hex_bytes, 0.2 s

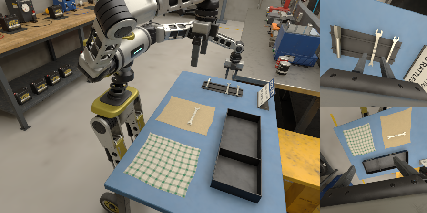R 145 274 667, 0 100 0, 40 0 91, 110. L 483 629 1183, 0 100 0, 93 0 -37, 38. Base. Camera 719, 2 60 80, 100 -4 0

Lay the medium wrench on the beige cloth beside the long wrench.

8008008008008008000007FC82D94F8037FC7E7A75800800800
